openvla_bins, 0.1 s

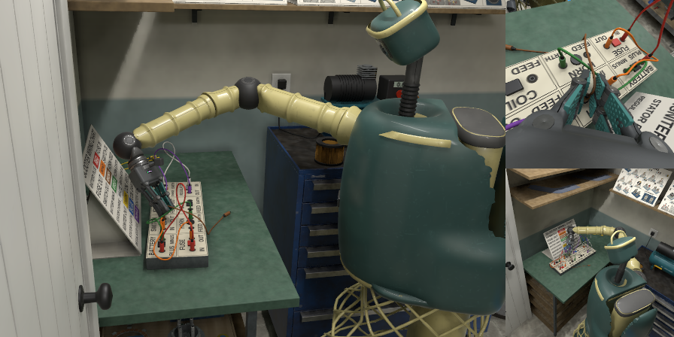R -271 121 1587, 53 84 -14, -62 28 -73, 11. Base. Camera 813, 4 -92 -38

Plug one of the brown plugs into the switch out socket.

128 127 127 128 128 128 4 128 128 128
